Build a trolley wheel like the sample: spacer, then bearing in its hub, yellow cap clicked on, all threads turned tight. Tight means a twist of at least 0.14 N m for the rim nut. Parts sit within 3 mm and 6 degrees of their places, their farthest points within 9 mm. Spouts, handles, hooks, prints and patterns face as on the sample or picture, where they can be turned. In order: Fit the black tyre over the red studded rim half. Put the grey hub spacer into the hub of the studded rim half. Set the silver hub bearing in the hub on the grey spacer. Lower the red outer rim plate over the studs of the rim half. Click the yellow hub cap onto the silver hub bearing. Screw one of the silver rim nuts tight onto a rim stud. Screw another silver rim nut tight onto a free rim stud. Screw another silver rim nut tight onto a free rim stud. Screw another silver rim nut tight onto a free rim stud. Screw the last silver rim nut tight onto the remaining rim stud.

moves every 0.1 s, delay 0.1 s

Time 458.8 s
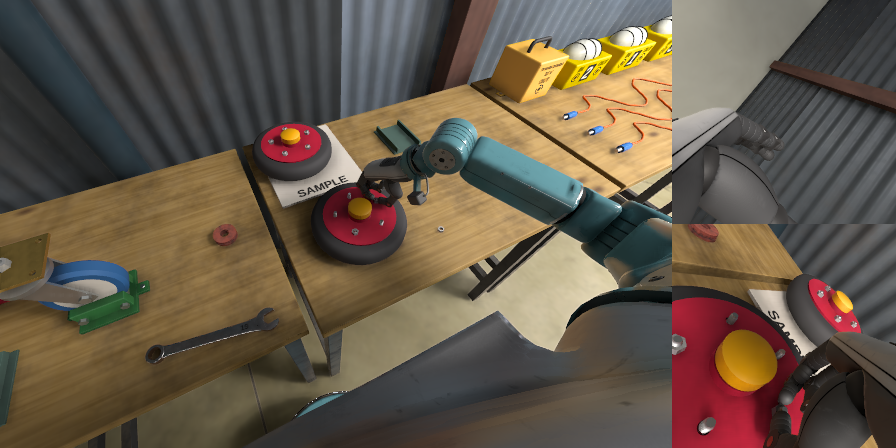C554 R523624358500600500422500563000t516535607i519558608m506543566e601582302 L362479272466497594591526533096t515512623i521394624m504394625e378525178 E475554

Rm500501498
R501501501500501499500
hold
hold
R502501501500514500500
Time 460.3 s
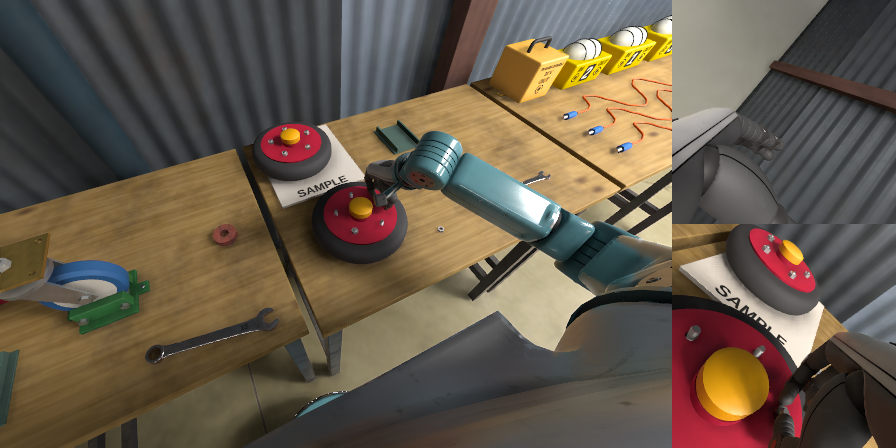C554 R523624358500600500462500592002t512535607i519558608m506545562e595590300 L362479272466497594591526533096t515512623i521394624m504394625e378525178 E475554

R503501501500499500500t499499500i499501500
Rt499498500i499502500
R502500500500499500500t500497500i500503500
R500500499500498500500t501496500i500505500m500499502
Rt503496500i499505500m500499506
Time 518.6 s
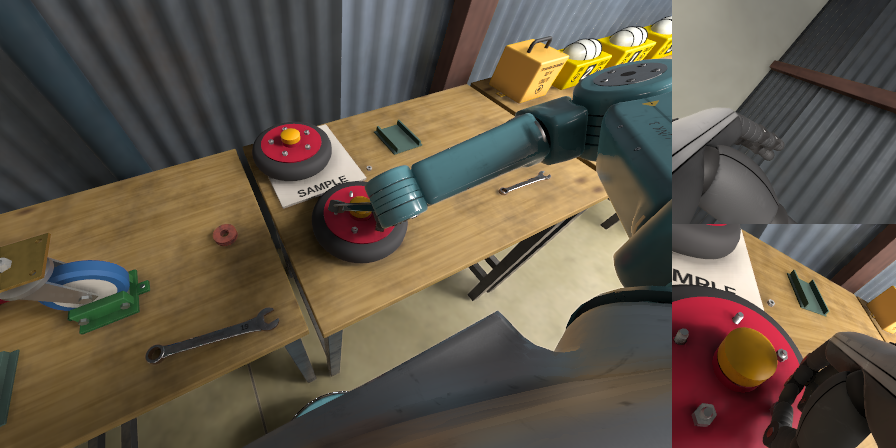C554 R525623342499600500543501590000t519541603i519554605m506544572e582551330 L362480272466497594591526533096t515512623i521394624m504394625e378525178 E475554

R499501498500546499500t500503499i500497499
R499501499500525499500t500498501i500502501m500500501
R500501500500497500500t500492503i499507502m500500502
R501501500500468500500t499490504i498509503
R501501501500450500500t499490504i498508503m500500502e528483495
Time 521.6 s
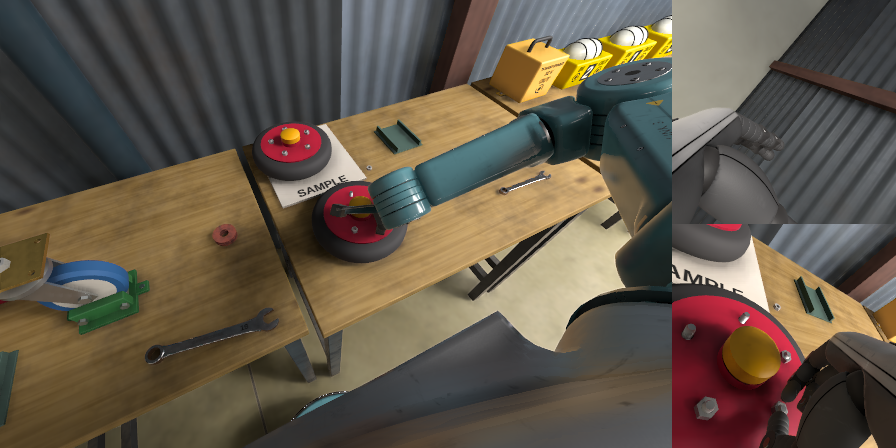C554 R525623342500600500517500599005t518533607i518562608m507544574e588549327 L362479272466497594591526533096t515512623i521394624m504394625e378525178 E475554

R501500500500489501500t501510495i502491495m500500498
R500501500500519501500t500501500i500499500m499500500e485503509
R500501500500543500500t501505497i501493497m500500499
R500500499500555500500t501506497i501493497m500500497e452515521
R500500499500558500500
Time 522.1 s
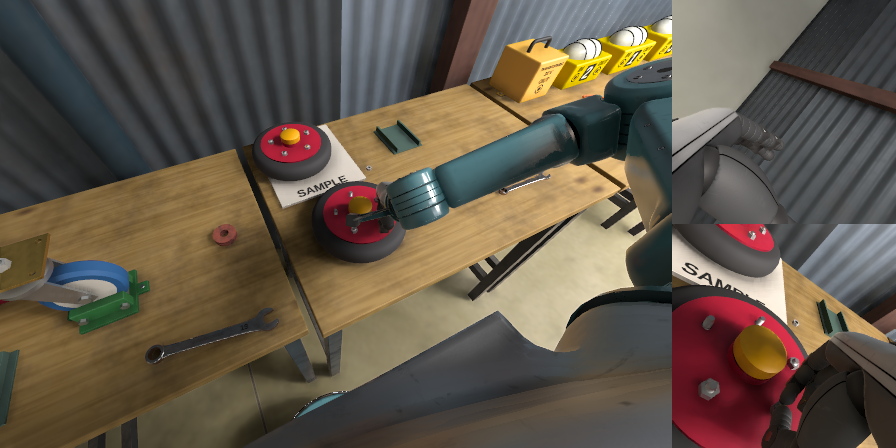C554 R525623342500600500514500599000t518538605i519557606m506543573e589549327 L362479272466497594591526533096t515512623i521394624m504394625e378525178 E475554

R500500499500558500500t501508496i502492496m500500497e458517511
R499500498500554499500t501506497i501494497
R499500499500536499500t501502499i500498499m500500501
R499500499500513499500t501499500i500501500
R500500500500483500500t501498500i500502500
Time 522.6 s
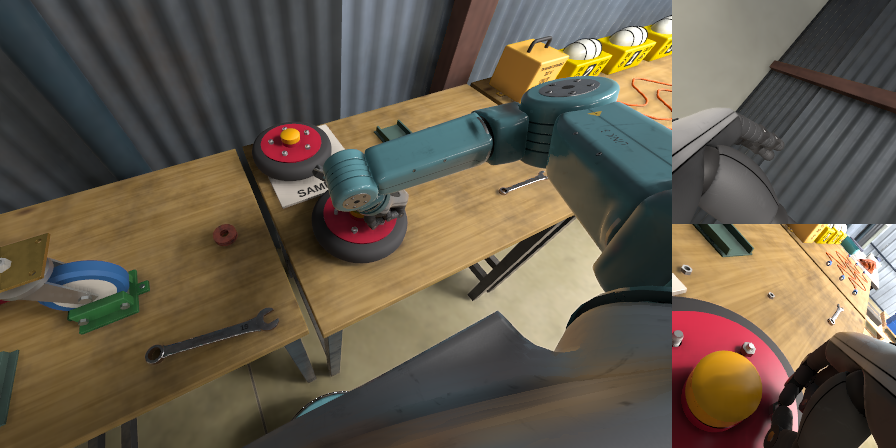C554 R525623341500600500586500551000t517538605i519556606m506543570e572557332 L362480272466498594591526533096t515512623i521394624m504394625e378525178 E475554

R500500501500458500500t500497501i499503500e521486497
R501500501500446500500t500497500i499503500m500500501
R500500501500443500500t500496501i499503501m500500502e540481489
R500500501500443500500i500503501
R500500501500447500500t500502501i500499501m500500502
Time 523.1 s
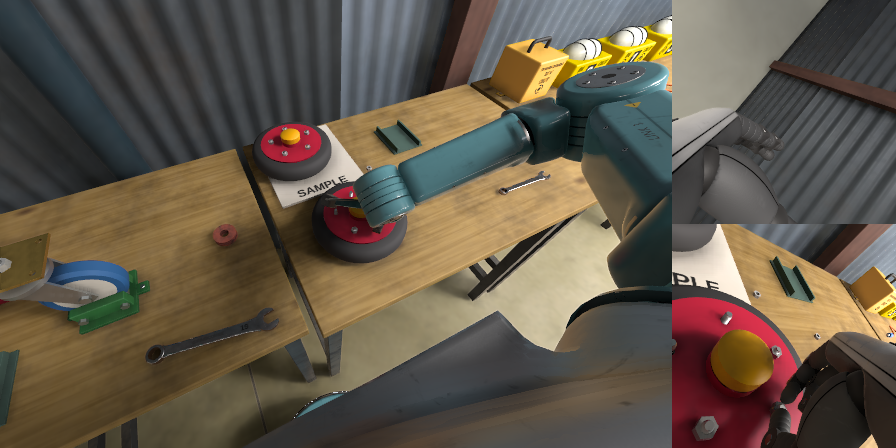C554 R525624342500600500536500593002t518535605i518560607m507543572e583551329 L362480272466497594591526533096t515512623i521394624m504394625e378525178 E475554

R500500500500465500500t500502500i500498500
R500499500500488501500t501509496i501492496m500500499
R500500500499519501500t500501500i500499500m500500501e484502509
R501501500499543500500t501507496i502492496m500500499
R500501499500555499500t502512493i503487493m500500497e452514522
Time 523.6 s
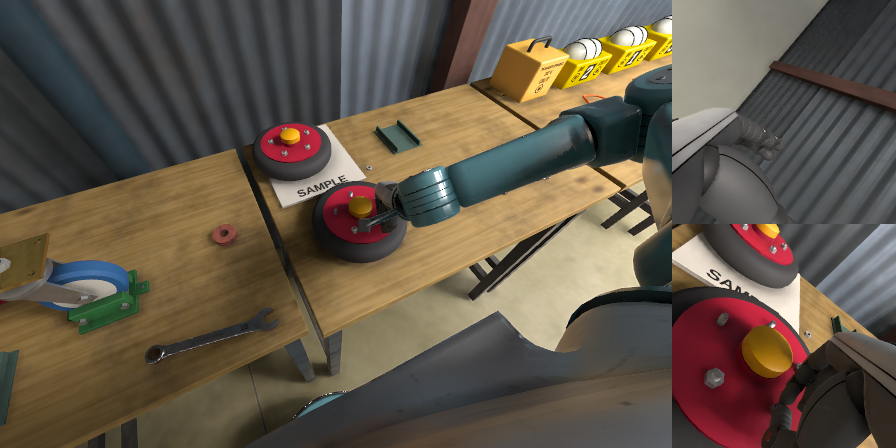C554 R525623342500600500496500600000t518538605i519557606m507543573e594548324 L362479272466497594591526533096t515512623i521394624m504394625e378525178 E475554

R500500499501558499500t502517489i503484489
R499500499501558499500t502516490i503485491m500500497e458516512
R499500498500555500500t502512493i502489494m500500498
R500500498500537499500t501504498i500496498m500500501
R500500499500512499500t501499500i499501500
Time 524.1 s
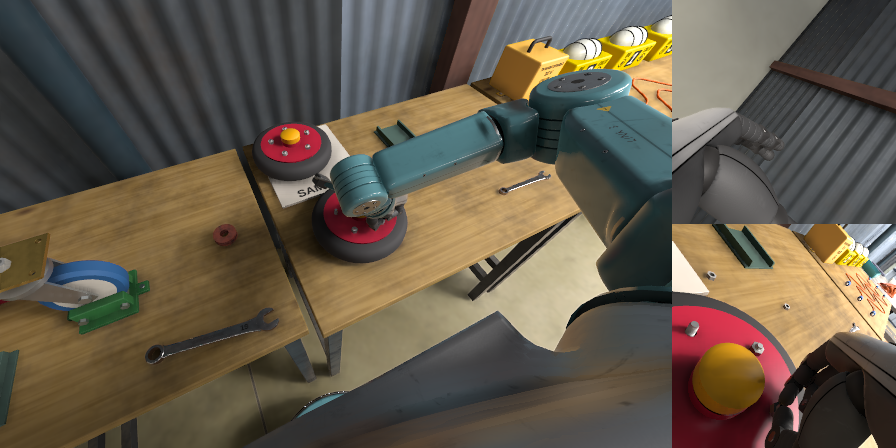C554 R525623342499600500581500559000t516539605i519556607m507543570e573556332 L362479272466497594591526533096t515512623i521394624m504394625e378525178 E475554

R500501500500482500500t501498500
R500500501500458501500t501497500i499503500e523488496
R501500501500446500500t501497500
R501500501500443500500i499503500e540482488
R500500501500443500500t500497500i499503500m500500502
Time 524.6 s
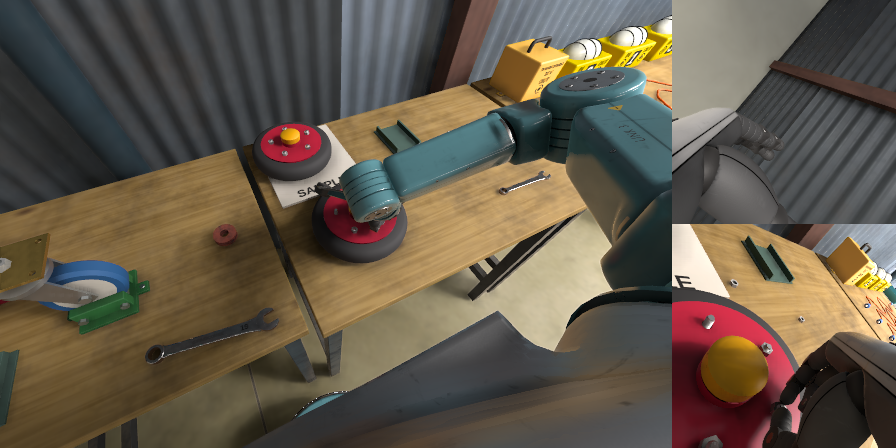C554 R525624342500600500555500584000t517536605i518559607m507543571e579553330 L362479272466497594591526533096t515512623i521394624m504394625e378525178 E475554

R500500501500447500500t500501501i500499501m500500503
R500500501500465500500t500504500i500497500e531490484
R500500500500488501500t502513495i502489495m500500499
R499500500500519501500t501500500i500499500m499500501
R500500500500543500500t502508495i502491495m500500499e463511519
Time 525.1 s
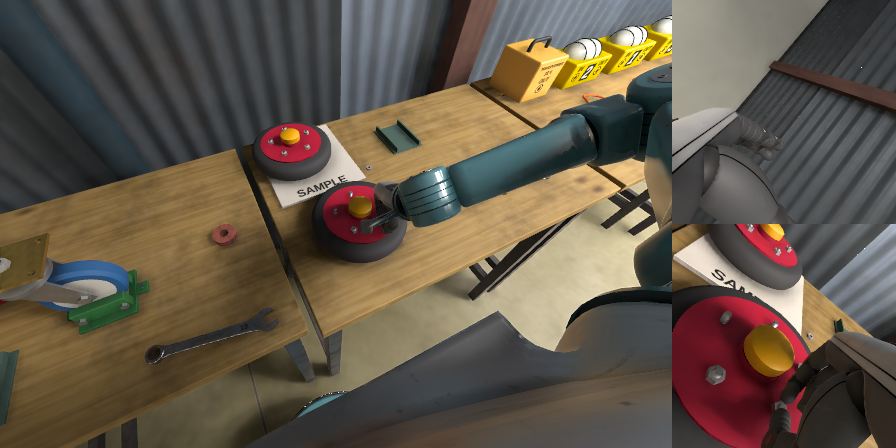C554 R525623342500600500486500599000t517536606i518560608m507543573e595547323 L362479272466497594591526533096t515512623i521394624m504394625e378525178 E475554

R500500500500555500500t502516490i503484490m500500497
R500500499500558500500t503520487i504481487e454517516
R499500499500558500500t503519487i503482488m500500497
R499500498500554499500t502515491i501486491e465515507
R499500498500536499500t501505497i501495497m500500501
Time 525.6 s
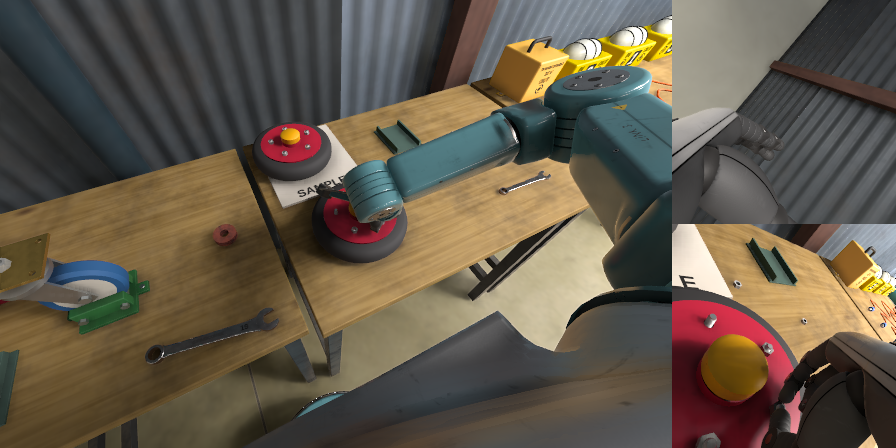C554 R525623342499600500568501573000t517536606i519559608m507543570e576554331 L362479272466497594591526533096t515512623i521394624m504394625e378525178 E475554

R500500499500513499500t500499500i500501500
R500500501500482500500t499498500
R501500501500458500500t499497500i499503500
R501500501501446500500m500500501e533482494
R500500501500443500500t500498500i499502500m500500502
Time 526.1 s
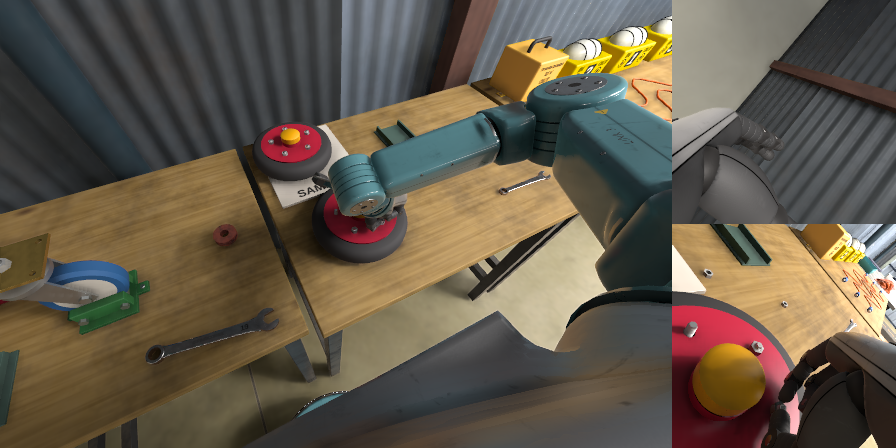C554 R525624342500600499570500571002t517535606i520560608m507543571e575555331 L362480272466497594591526533096t515512623i521394624m504394625e378525178 E475554

R500500501500443500500t501498500i499501500m500500503
R500500501500447500500t501503500i499497500
R500499500500465501500t501502499i499498499e532490483
R500500500500488501500t501509496i501492496m500500498
R500500500499519500500t500502500i500497500m500500501
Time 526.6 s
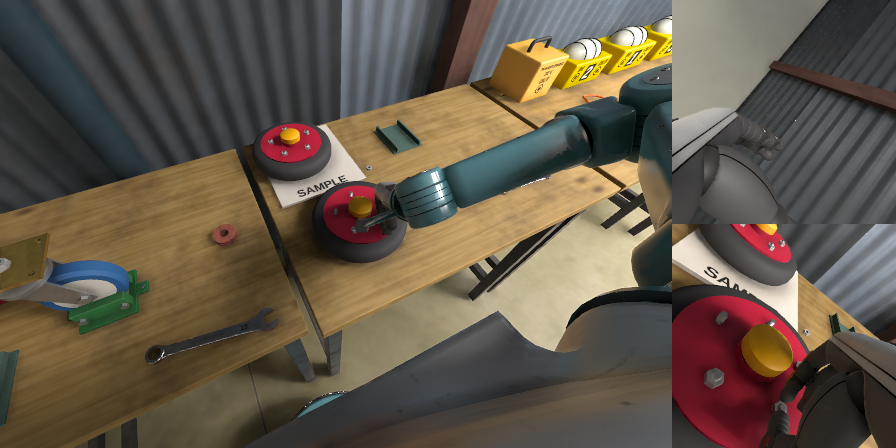C554 R524623342500600500488500599002t518535606i518560608m507543574e595547323 L362479272466497594591526533096t515512623i521394624m504394625e378525178 E475554

R500501500499543500500t500505497i501493497m500500499e462511519
R500500499500555500500t501511494i502489494m500500497
R500500499501558499500t502517489i503484489e453517517
R500500498501558499500t503515491i503486491m500500497
R500500498500555499500t503512493i502488493m500500498e466516507
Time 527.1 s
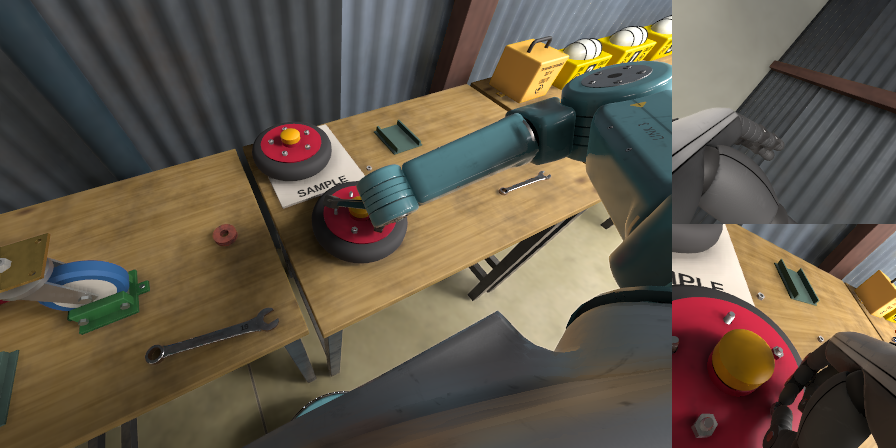C554 R525623342499600500552501586000t517538605i519556606m507543571e580553330 L362479272466497594591526533096t515512623i521394624m504394625e378525178 E475554

R500500498500536500500t501504498i500496498m500500501
R500500499500512500500t501499500i501501500
R500501500500482500500t500498500i500502500
R500501501500458500500t500497501i500503500
R500500501500445500500t500497500i500503500e533483493
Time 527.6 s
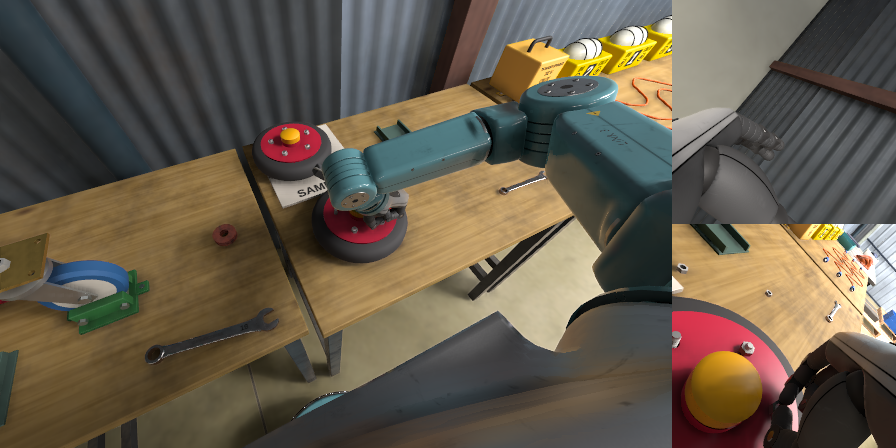C554 R525623341500600500582500557000t517538605i519557606m507543571e573556332 L362479272466497594591526533096t515512623i521394624m504394625e378525178 E475554

R500500501500443500500
R500500501500443500500t500498500i500501500
R500500501500447500500i500501500m500500501e547485478
R500499501500466500500
R500499500500486501500t500498501i499501501m500500502
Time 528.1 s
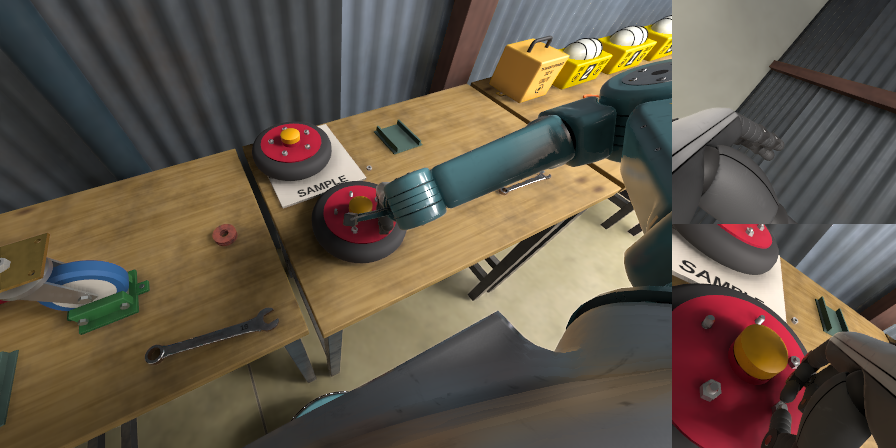C554 R525624342500600500498500600002t517535605i519560606m507543571e593548325 L362479272466497594591526533096t515512623i521394624m504394625e378525178 E475554

Ri499501501
Rt501498501i499502501m500500502
R501501501500501500500t501498501
R501500501500500500500t501502500i500498500
R500500500500499500500t501506498i501495498m500500499
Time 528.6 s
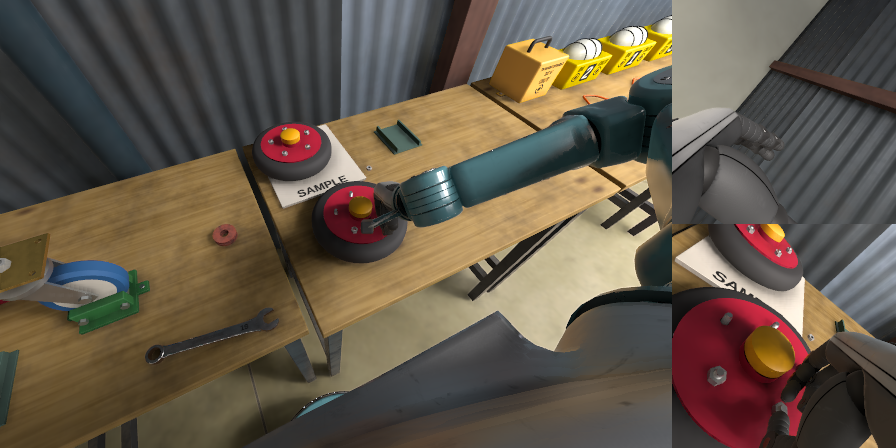C554 R525624342500600500486500599005t518533606i518562607m507543573e596547323 L362479272466497594591526533096t515512623i521394624m504394625e378525178 E475554

R500499499500511500500t500502500i500499500m500500501
R500500499500533500500t500502499i500498499e470507517
R500500499500550500500t500508496i501492496m500500498
R499500500500556499500t502517490i503484491e452514520
R500500499500557499500t502518488i503483489m500500497
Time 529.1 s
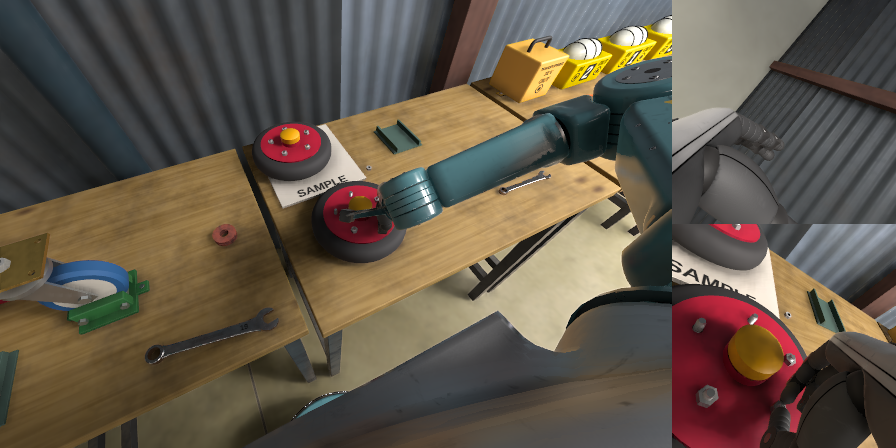C554 R525623342499600500524500597000t518537605i519557606m507543574e587550328 L362479272466497594591526533096t515512623i521394624m504394625e378525178 E475554

R500500498500557499500t503517490i504484491m500500497
R500501498500546499500t502509495i501492496m500500499e473515504
R500501499500525499500t501500500i499500500m500500501
R500501500500496500500t501498499i500501499
R500501501500468500500i500502499
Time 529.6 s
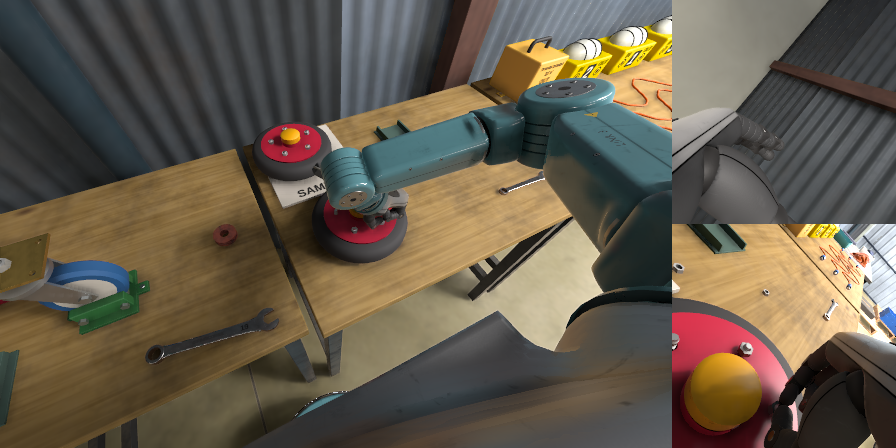C554 R525623341500600500588500548000t517539605i519556607m507543570e571557332 L362480272466497594591526533096t515512623i521394624m504394625e378525178 E475554

R500500501500450500500t500497500i500503499e529483496
R500500501500443500500t500497501i500503501m500500501
R500500501500443501500t500496502i499503502m500500502
R500500501500443501500i499503502e549483479
R500499500500455500500t500500501i499500501m499500502
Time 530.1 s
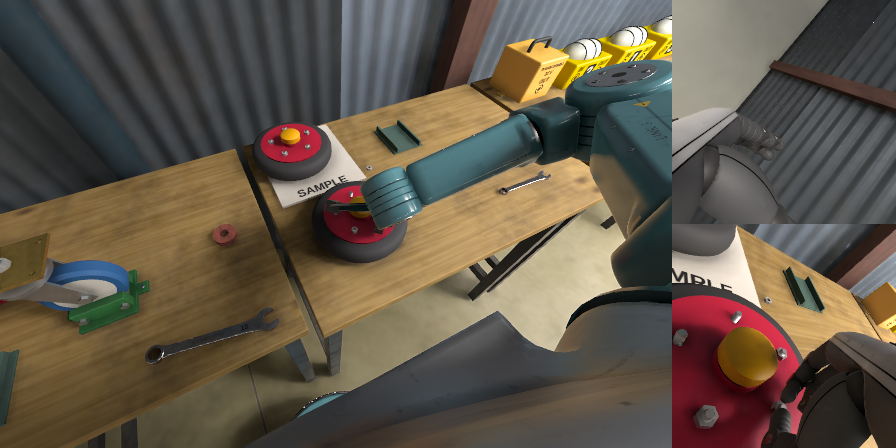C554 R525624342500600500527500596002t518535605i519560606m507543572e586551328 L362479272466497594591526533096t515512623i521394624m504394625e378525178 E475554

R500499500500475500500t501506498i501496498m499500500
R500500500500504501500t500502500i500498500m500500501
R500501500500533501500t500503499i500497499m500501500
R500500500500550500500t501509495i502491496m500500498e456513521
R500500499500556500500t500498500i500500501m500501500
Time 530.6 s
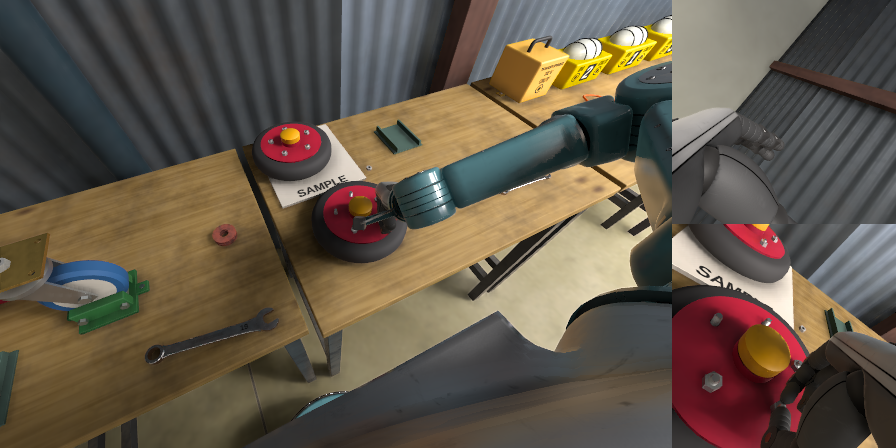C554 R525623342500600500505500600000t518537606i518559607m506543574e591549326 L362479272466497594591526533096t515512623i521394624m504394625e378525178 E475554

R500500499500558500500t500502499i500496499m500500499e456516514
R500500498500558499500t501503498i500496498m500500498
R499500498500546499500t500502499i500498499m500500499
R499500499500525499500t500501500i501501500
R500500500500496500500t500499500i501502500m500500501
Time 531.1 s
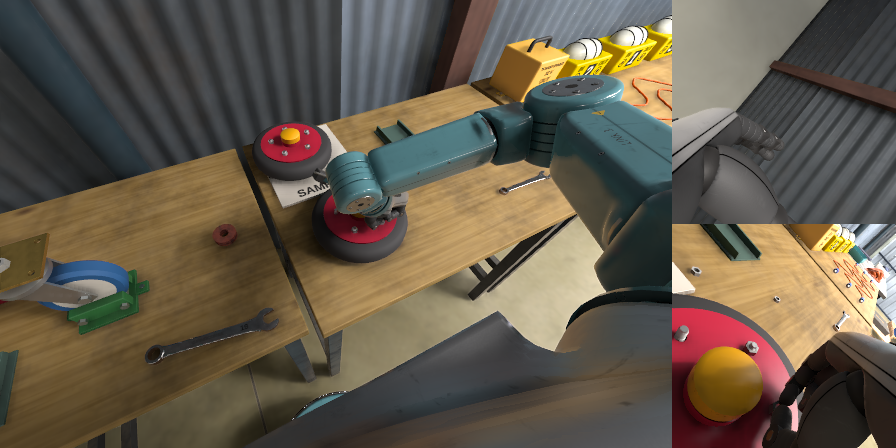C554 R525623341500600500585500553000t518538605i519556606m506544572e572557332 L362479272466497594591526533096t515512623i521394624m504394625e378525178 E475554

R500500501500468500500t500498501i500502500e515489498
R501500501500450500500t500497500i500503500
R501500501500444500500t500496501i499503501m500500501e537481491
R501500501500443500500t500496501i499503501
R500500501500443500500m500500501
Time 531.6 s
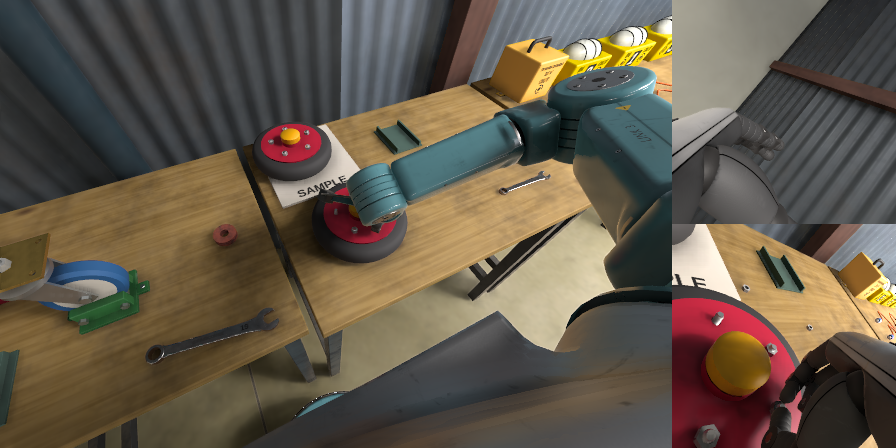C554 R525624342500600500546500589001t518536605i519560607m506544573e581552330 L362479272466497594591526533096t515512623i521394624m504394625e378525178 E475554

R500500500500455500500t500500501m500500501e540487480
R500500500500475501500t501506498i501495498m500500499
R499500501500504501500t500502500i500498500m500500501
R500500500500533500500t500503499i500497499
R500500499500550500500t501510495i501490495m500500498e456514521
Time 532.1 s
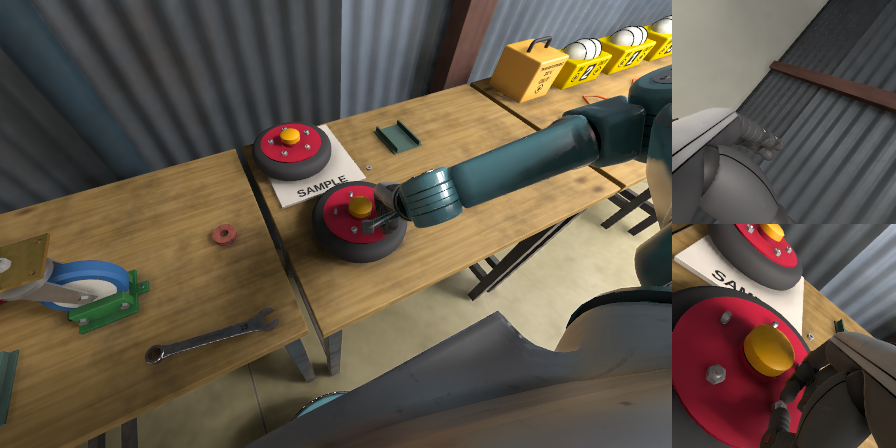C554 R525624342500600500490500599001t518536606i519560607m506544573e595548324 L362479272466497594591526533096t515512623i521394624m504394625e378525178 E475554

R500500499500557500500t502513493i502489494
R500500499500558500500t501512493i502489494m500500497e455516514
R500500499500558499500t502513493i502489494m500500497
R499500499500546499500t501506497i501494497m500500499
R500500499500526499500t501500500i500500499m500500501
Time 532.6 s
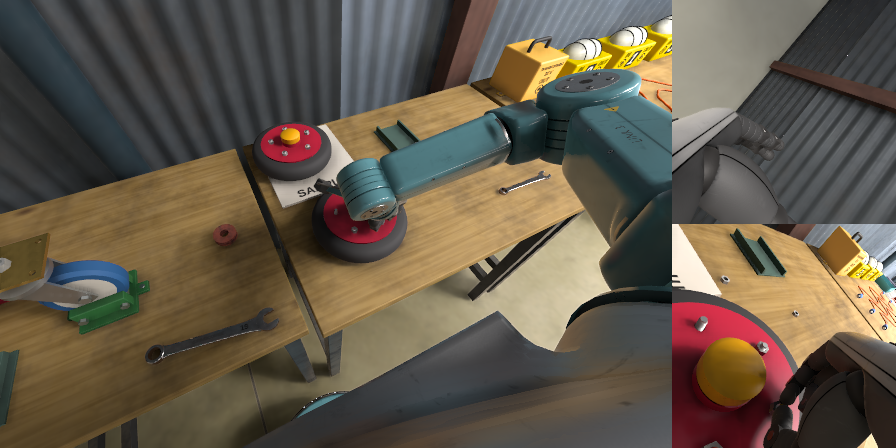C554 R525623342499600500575501566000t517539605i519557606m506544571e574555332 L362479272466497594591526533096t515512623i521394624m504394625e378525178 E475554

R500501500500497500500t501498500i500501500
R501501501500468500500t501497500i500502500e515488499
R501500501500450500500i499503500
R501500501500444500500t500498500
R500500501500443500500t500498501i500501500e544483485
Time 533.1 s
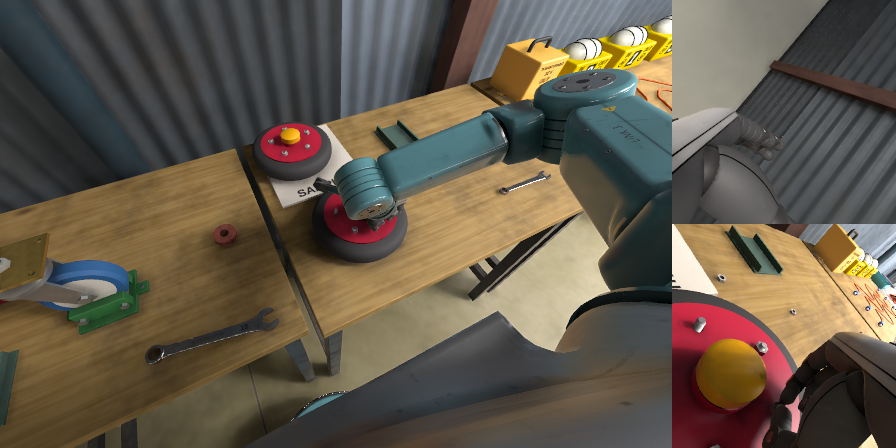C554 R525623342500600500562500578000t517537605i519558606m506544571e577554331 L362479272466497594591526533096t515512623i521394624m504394625e378525178 E475554

R500500501500443500500i500501500
R500500500500455500500i500500502m500500503
R500500500500476501500t501505499i500497500m500500502
R499500500500504501500t501511495i501492497m500500499e497499502
R500500500500532500500m500500497e471506516
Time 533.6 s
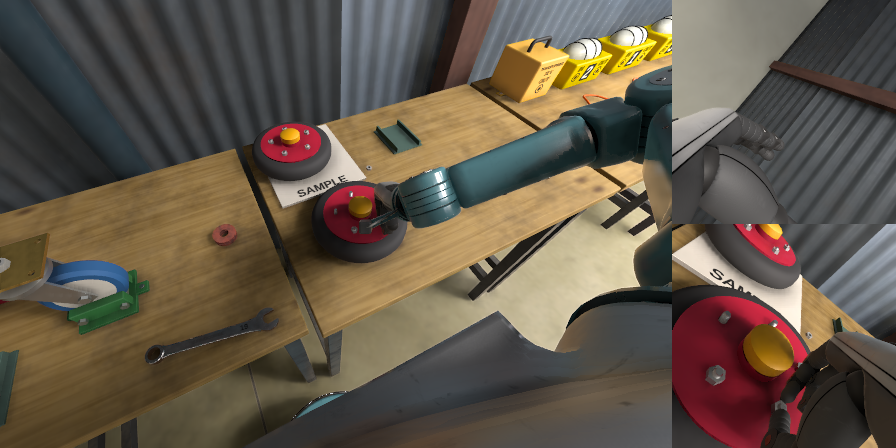C554 R525623342500600500486500599001t518536606i518560607m506543573e596548323 L362479272466497594591526533096t515512623i521394624m504394625e378525178 E475554

R500501500500550500500t502511495i502491495m500500497
R500500500500557500500t502509496i502492496m500500497e453516519
R500500499500558500500t502510495m500500497
R499500499500559499500i501491495m500500497
R499501499500547499500t501505497i500496498m500500499e472514505
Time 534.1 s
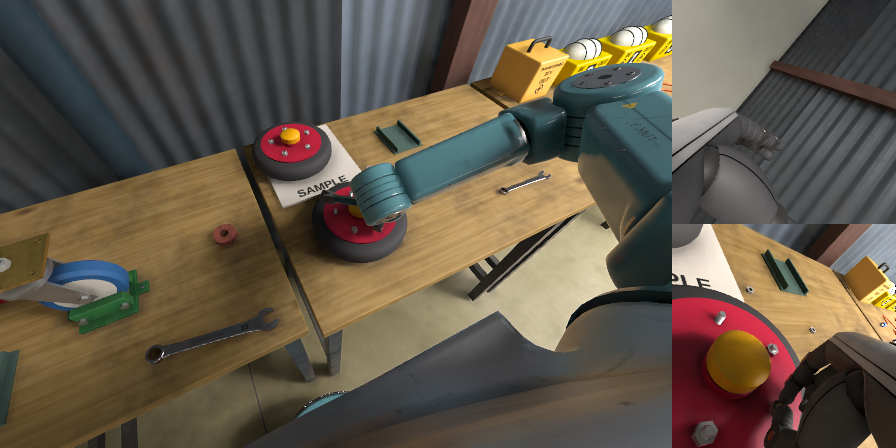C554 R525623342499600500560501580000t517539605i520557606m507544569e578553331 L362479272466497594591526533096t515512623i521394624m504394625e378525178 E475554

R500501499500526499500t501500500i499500500m500500502
R500501500500497500500t501499500i501501500
R501501501500469500500t501497500i500502500
R501500502500451500500t500496501i500503500e528485495
R501500501500444500500t500497500
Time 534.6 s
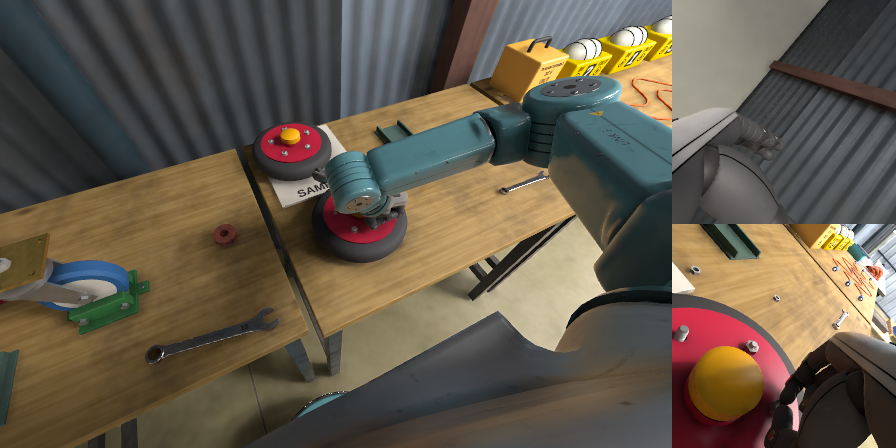C554 R525624342500600500577500564000t517539605i519558606m507543570e574556331 L362479272466497594591526533096t515512623i521394624m504394625e378525178 E475554

R500500501500443500500
R500500500500443500500e548483479
R500500500500455500500t501499501i500499501m500500504
R500500500500475501500t501503500i500498500m500500503
R500500501500504501500t501504499m500500501
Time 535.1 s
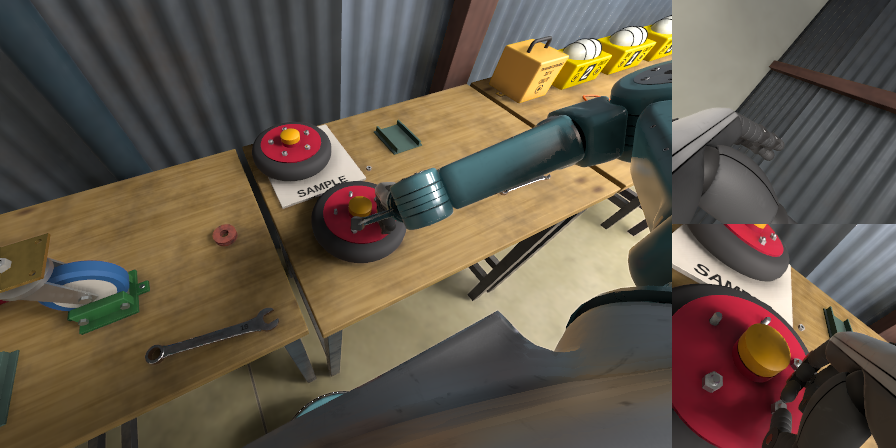C554 R525624342501600500492500600001t517536605i519560606m507543571e594548324 L362479272466497594591526533096t515512623i521394624m504394625e378525178 E475554

R500501500500533500500t501505498i500497499e472508516
R500501500500551500500m500500498
R500500499500556500500t500503499i500498499m500500498e453515519
R500500499500557500500t500504499i500497499m500500498
R500500499500558499500t501505498i501496499
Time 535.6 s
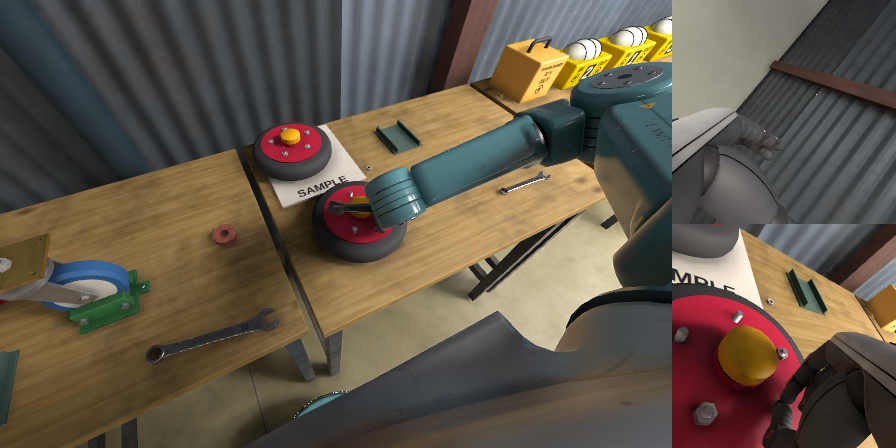C554 R525624342499600500543500590000t518539605i519558606m507543571e582552329 L362480272466497594591526533096t515512623i521394624m504394625e378525178 E475554

R500500499500547499500t500502499i500498500e472514505
R500500499500526499500t501500500i500501500m500500501
R500500500500496500500t501499500i500502500
R501501501500468500500t501498500i500503500
R501500501500450500500t500497500i500503500e528484495
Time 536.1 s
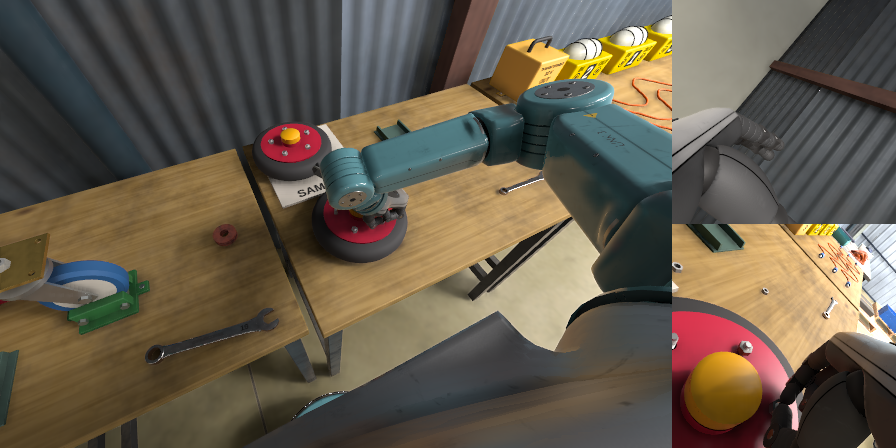C554 R525623341500600500585500552000t518539605i519558606m507543570e572557332 L362479272466497594591526533096t515512623i521394624m504394625e378525178 E475554

R500500501500444500500
R500500501500443500500t499497500
R500500501500443500500t499496502i499501501m500500502e548483479
R500500500500455500500t500496501
R500500500500477500500m500500502
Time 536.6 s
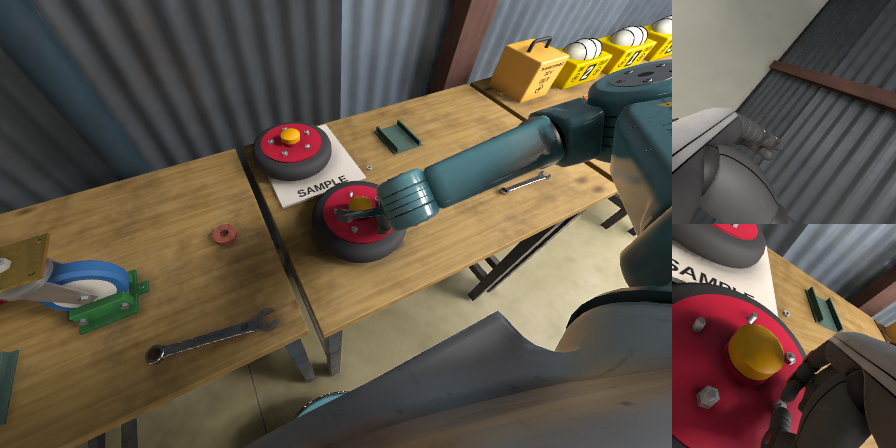C554 R525624342500600500506500600002t518535605i519561606m507543571e591549326 L362479272466497594591526533096t515512623i521394624m504394625e378525178 E475554

Rm500500502
hold
R500500501500500501500t500499501i500501501
hold
hold
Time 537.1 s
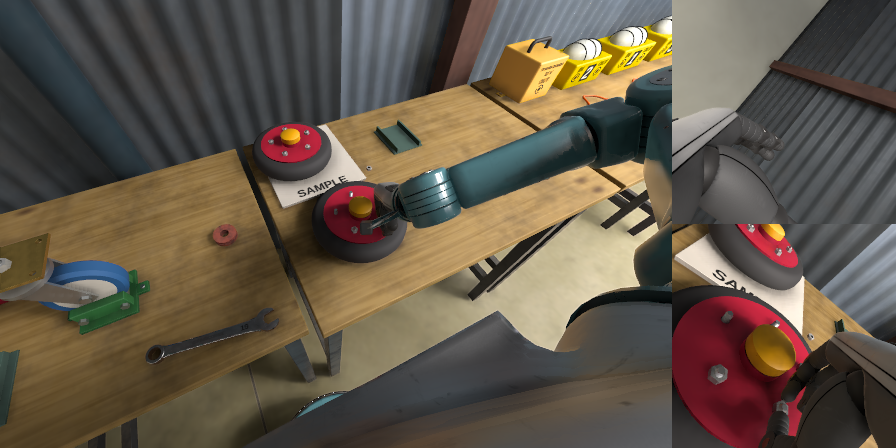C554 R525624342500600500486500599005t518533606i518562607m507543574e596548323 L362480272466497594591526533096t515512623i521394624m504394625e378525178 E475554

R500499500500503500500t500503500i500497500
R500499501500509500500t500502499i500498499
R500500500500526500500t501509496i502491496m500500498
R500500500499543500500t500503500i501497500m499500500e462510519
R500500499500552500500t500506497i501493497m500500499
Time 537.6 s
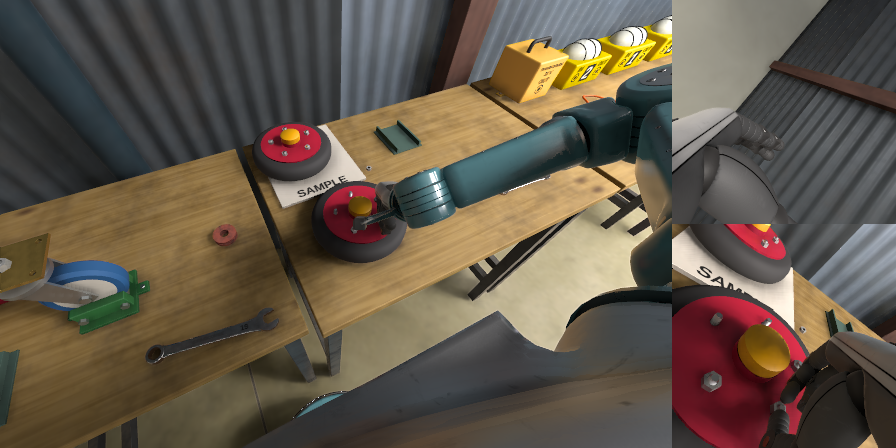C554 R525624342500600500502500600001t518535605i518559607m507543574e592549325 L362480272466497594591526533096t515512623i521394624m504394625e378525178 E475554

R500499499500554499500m500500498e457515515
R500500498500554499500t501506497i501494497m500500497
R499500498500550499500t501504498i501495498m500500498e469513507
R499500499500533499500t500502499i500499499m500500501
R499500500500511500500t501499500i500501500m500500502
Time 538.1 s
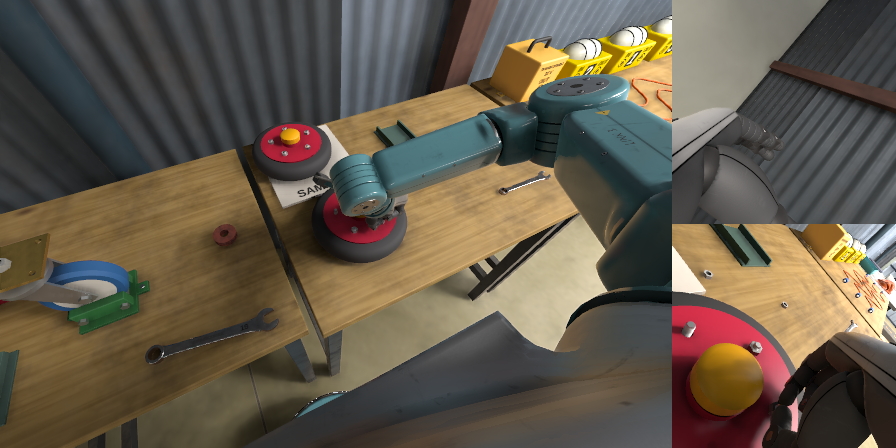C554 R525623342500600500581500558000t518538605i519556606m506543571e573556332 L362479272466497594591526533096t515512623i521394624m504394625e378525178 E475554

R500500500500481500500t501498501i500502500
R501500501500457500500t500496502i500503500
R501500501500445500500t500498500i500504500m500500501e534483493
R500500501500443500500t499498500i499503500
R500500501500443500500t499498500
